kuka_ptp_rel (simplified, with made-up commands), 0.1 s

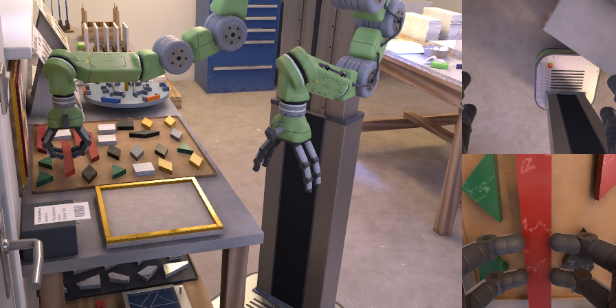R joints 22 6 52 36 142 115 -30, 532 -383 53, 0 0 -100, -86 51 0, 20, tips 18 -19 130, 18 17 130, -18 17 131, -18 -18 131. L joints 2 -60 81 89 124 143 -148, 329 204 138, 0 0 -100, 0 -100 0, 126, tips 18 74 147, 18 -74 147, -18 -74 147, -18 74 147. Torso joints 809. Base. Camera 1304 841 682, -71 -59 -40, -65 76 5

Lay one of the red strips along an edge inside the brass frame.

R: PTP_REL {A1 -2.66, A2 -0.48, A3 -0.12, A4 0.82, A5 -0.17, A6 0.30, A7 2.50}
R: GRIP(4.9)
R: SET_middle({middle_x 0.0, middle_y -1.0, middle_z 0.0})
